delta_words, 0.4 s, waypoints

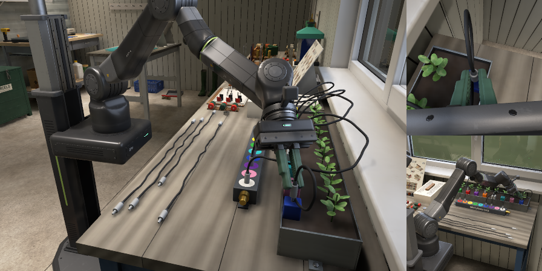R 167 304 485, 8 71 -70, -99 0 -11, 11. Base. Camera 1278, 0 39 92, 100 1 0

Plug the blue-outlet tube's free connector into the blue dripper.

R down 21 away 1 close 11
